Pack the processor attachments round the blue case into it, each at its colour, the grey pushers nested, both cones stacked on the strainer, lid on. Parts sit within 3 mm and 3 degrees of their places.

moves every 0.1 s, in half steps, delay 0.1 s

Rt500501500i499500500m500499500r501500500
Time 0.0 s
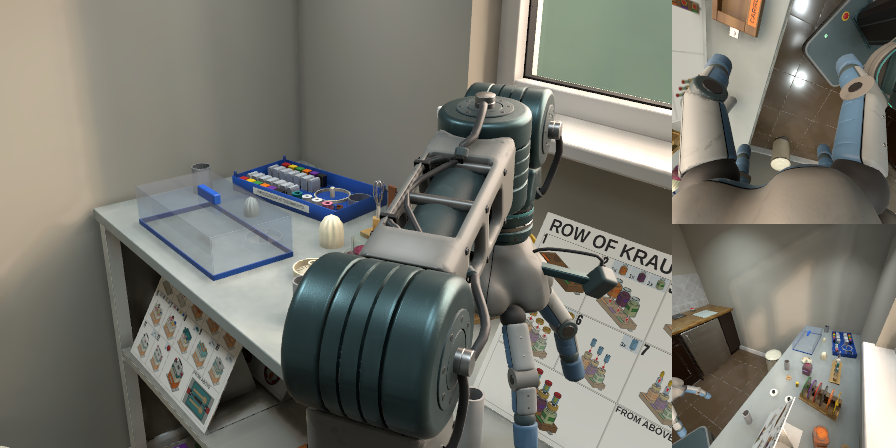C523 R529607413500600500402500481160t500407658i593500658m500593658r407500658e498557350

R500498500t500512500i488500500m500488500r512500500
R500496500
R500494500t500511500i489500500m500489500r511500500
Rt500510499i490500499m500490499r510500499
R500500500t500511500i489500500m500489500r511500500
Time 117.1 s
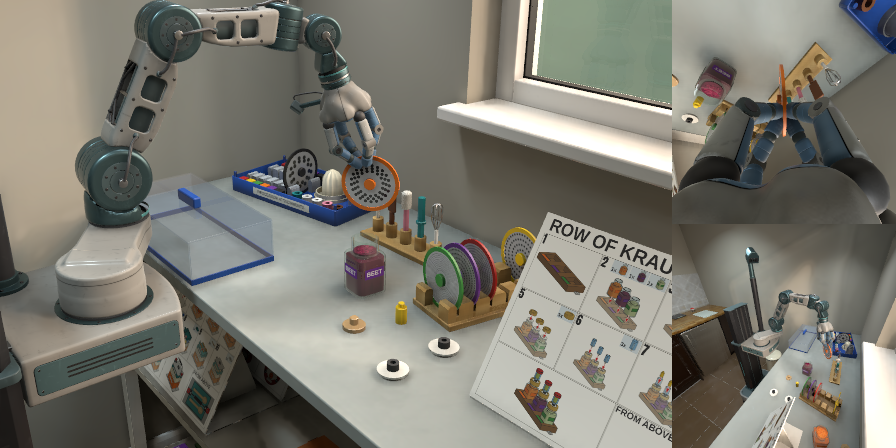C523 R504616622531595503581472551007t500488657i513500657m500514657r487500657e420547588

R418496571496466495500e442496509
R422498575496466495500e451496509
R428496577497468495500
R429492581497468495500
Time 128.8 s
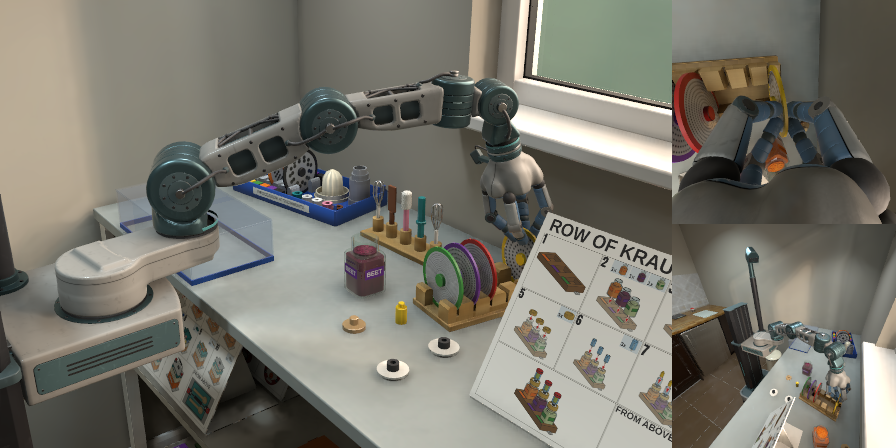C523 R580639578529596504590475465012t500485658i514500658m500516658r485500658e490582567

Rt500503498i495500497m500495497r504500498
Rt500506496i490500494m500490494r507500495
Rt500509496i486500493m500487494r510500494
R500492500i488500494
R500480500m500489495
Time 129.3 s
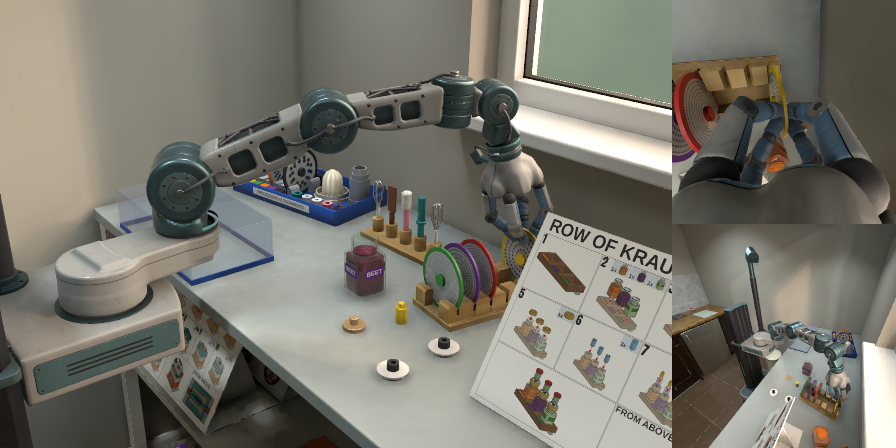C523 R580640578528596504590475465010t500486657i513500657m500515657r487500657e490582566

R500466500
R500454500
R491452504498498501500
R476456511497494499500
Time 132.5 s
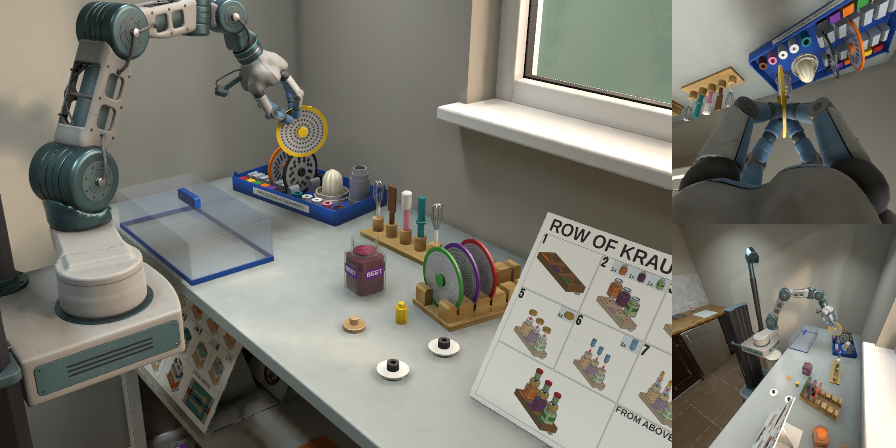C523 R467606674546584527534455583008t500486657i512500657m500513657r487500657e395549598

R432502586502474490500i490499495r510499495
R438510590502474490500i490499495r510499495
R443518592504474489500i490499495r510499495e484530542
R449530591504476489500i490499495r510499495
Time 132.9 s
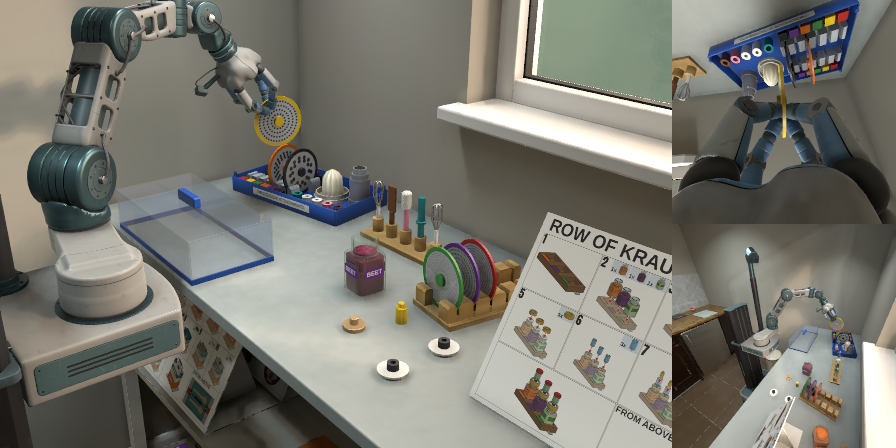C523 R452607693546581537513453587008t500486657i512500657m500513657r487500657e391552605

R462546590503478492500i490499495r510499495
R478560587501482493500i490499495r510499495
R496572577502486495500i490498495r510498495
R508580565500490496500i490498495r510498495
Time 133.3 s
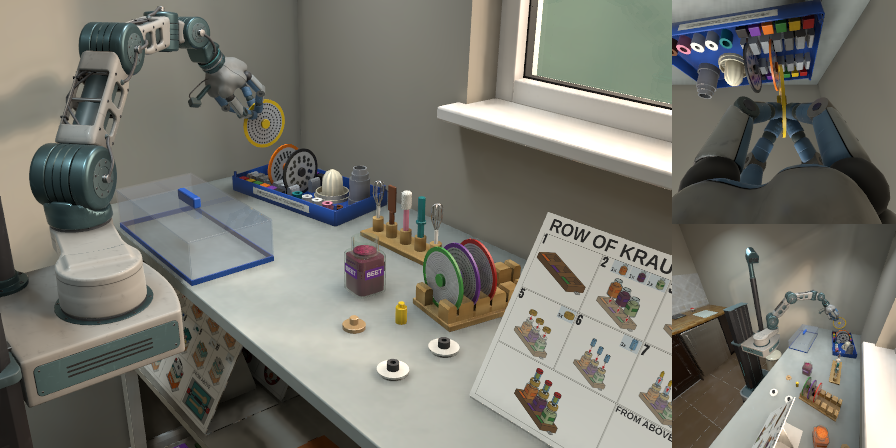C523 R443616712545577545496452587008t500486657i512500657m500513657r487500657e391561617

R515572548501494497500i490498495r510498495
R517554532i490498495r510498495
R514532516502498499500i490498495r510498495
R507514506i490498495r510498495
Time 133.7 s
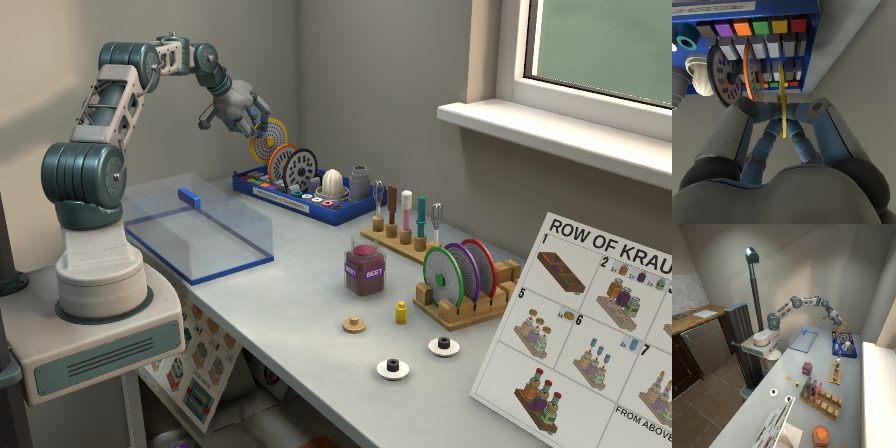C523 R445631724544577547491452587008t500486657i512500657m500513657r487500657e395571626

R505506502i490498495r510498495
Ri490498495r511498495
Ri490498495r511498495
Ri490498494r510498494
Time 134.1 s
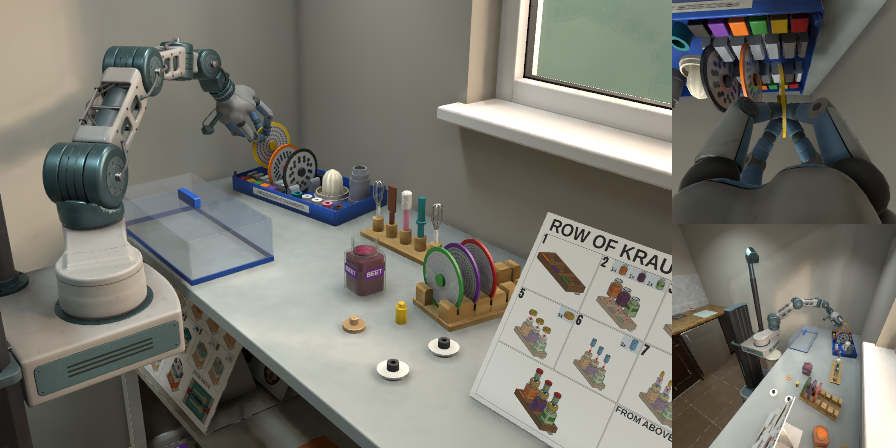C523 R446633725544576547490452587008t500486657i512500657m500513657r487500657e396573627

Ri490498494r510498494
Ri490498494r510498494
Ri490498495r510498494
Ri490498495r510498494
Ri490498495r510498494
R502506499501496502500i490498495r510498494
R504518500503488503500i490498495r510498495
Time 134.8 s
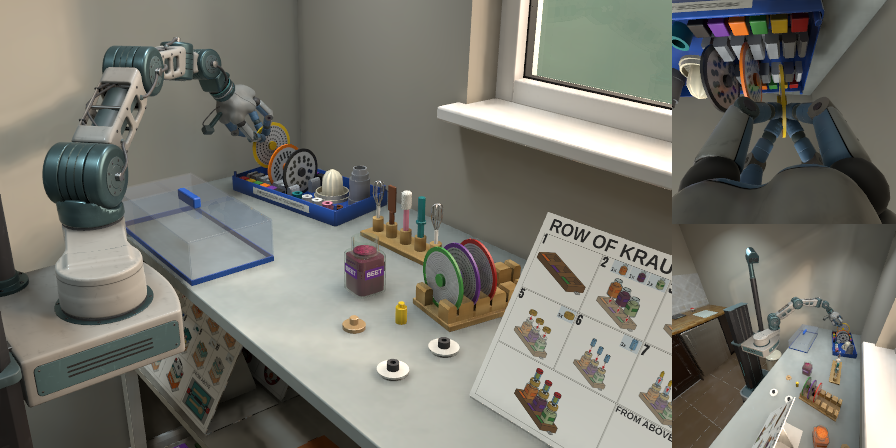C523 R446633725544576547490452587007t500487657i512500657m500513657r487500657e396573627

R504526500504486505500i490498495r510498495e511496486
R502524499i490498495r510498495
R497524499i490498495r510498495
R499526498i490498495r510498495
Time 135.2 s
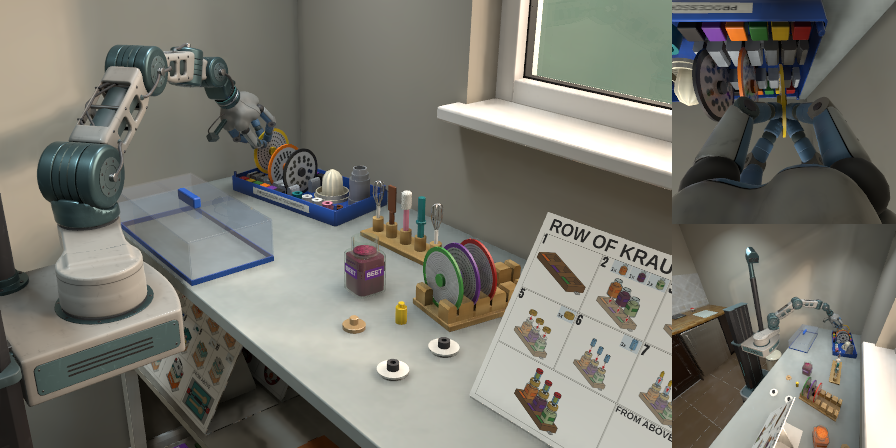C523 R447637725539576552485450585007t500487657i512500657m500513657r487500657e398572625

R502528499i490498495r510498495
R500528500i490498496r510498495
R500524500i490498496r510498495
Ri490498495r510498495
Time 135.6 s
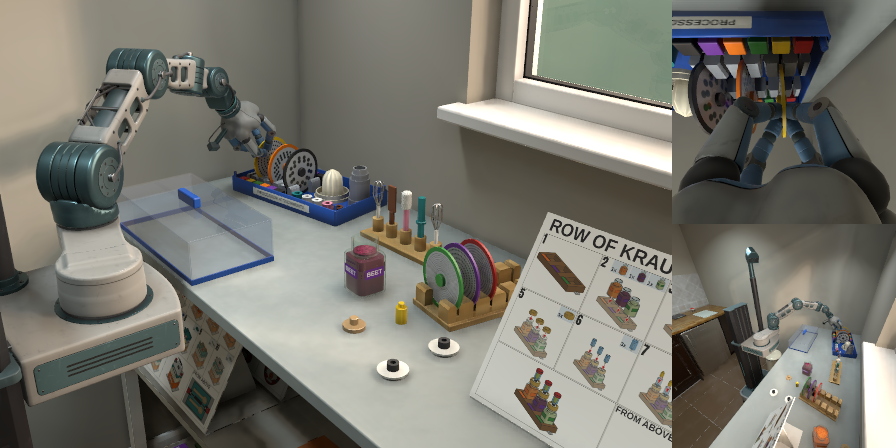C523 R447643725539576552485450585007t500487657i512500657m500513657r487500657e398574626

Ri490498495r510498495
Ri490498495r510498495
R500500500i490498495r510498495
Rt500503499i495499498m500496498r505499498
Rt500501500i500500499m500499500r500500499
Rt500498500i502500500m500502500r498500500
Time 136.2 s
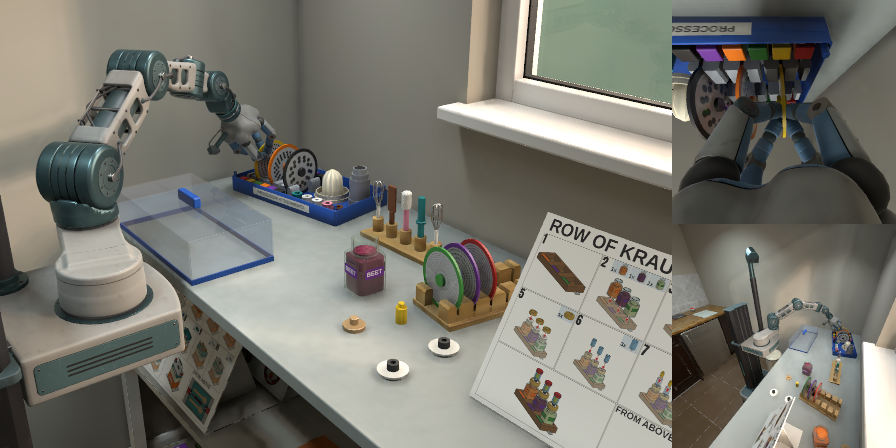C523 R447645725539576552485450585008t500486658i512500658m500513657r486500657e398575626

Rt500497500i503500500m500503500r497500500
hold
Rm500502500r498500500
hold
Rr501500500
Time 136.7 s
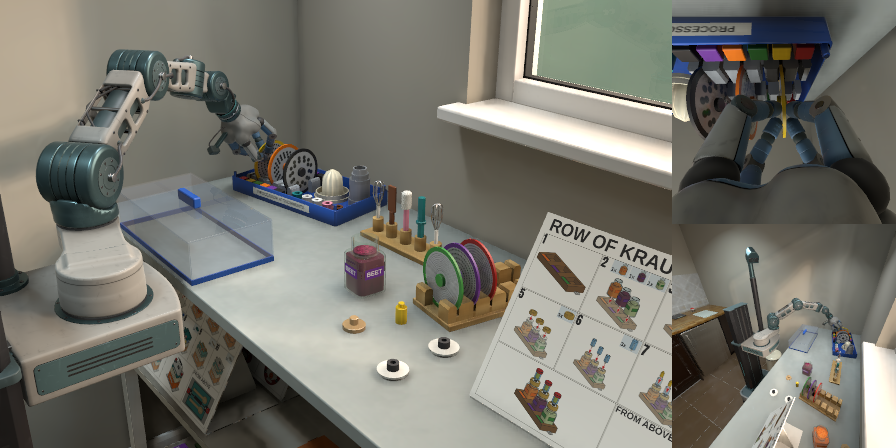C523 R447645725539576552485450585014t500483658i516500658m500516657r483500657e398575626

Ri502500500m500501500r500500501
hold
Rt500499500r499500500
hold
hold
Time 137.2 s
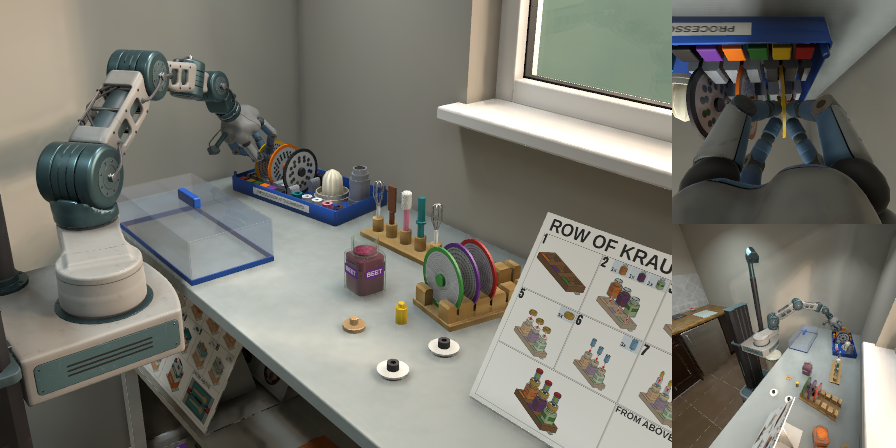C523 R447645725539576552485450585016t500483658i517500658m500517658r483500658e398575626

R500484500t500498500i502500500m500502500r497500500
R500466500
R500448500
R503438497r499500500
